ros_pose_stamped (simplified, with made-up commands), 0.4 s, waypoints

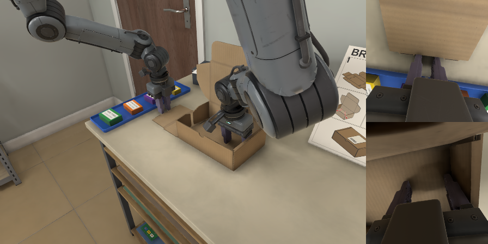R 389 -106 17, 16 -2 -99, -12 -99 0, 64. L 417 239 13, 5 5 -100, -98 18 -4, 21. Base. Camera -183 -434 560, 59 57 -57, 65 -76 -8
right_pose: {position: {x: 0.3886, y: -0.1056, z: 0.0169}, orientation: {x: 0.995, y: -0.058, z: 0.082, w: 0.005}}
right_gripper: {position: 0.0643}
left_pose: {position: {x: 0.4167, y: 0.2387, z: 0.0135}, orientation: {x: -0.640, y: 0.768, z: 0.002, w: 0.034}}
left_gripper: {position: 0.0215}
base: {forward: 0.0000, left: 0.0000, turn_left: 0.000}

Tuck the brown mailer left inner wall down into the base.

right_pose: {position: {x: 0.3889, y: -0.1049, z: 0.0072}, orientation: {x: 0.994, y: -0.058, z: 0.088, w: 0.002}}
right_gripper: {position: 0.0641}
left_pose: {position: {x: 0.4116, y: 0.2309, z: 0.0172}, orientation: {x: -0.678, y: 0.729, z: -0.069, w: 0.063}}
left_gripper: {position: 0.0204}
base: {forward: 0.0000, left: 0.0001, turn_left: 0.000}
